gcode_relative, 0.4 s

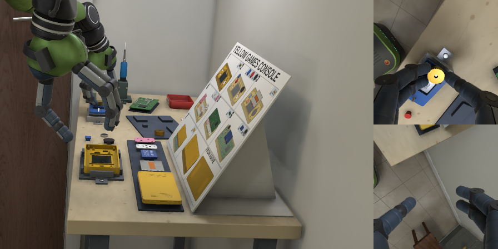R 455 -122 189, 44 10 -89, 90 -3 44, 59, tips 0 -38 145, 12 38 147, -12 38 147. L 213 623 45, 0 -1 -100, 61 79 -1, 21, tips 0 21 145, 12 -15 146, -12 -18 146. Base. Camera 761 -966 443, -17 95 -26, 97 20 9

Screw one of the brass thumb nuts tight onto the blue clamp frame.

T1 G91 G1 X0.3 Y0.6 Z-0.1 A0.0 B0.0 C0.0 S59.4
T2 G91 G1 X1.3 Y-0.5 Z-0.5 A-0.3 B-0.1 C-39.1 S0.0
T2 M100 (thumb) 0.0 -13.8 -5.6
T2 M100 (index) 0.0 11.2 -4.4
T2 M100 (middle) 0.0 10.6 -4.0
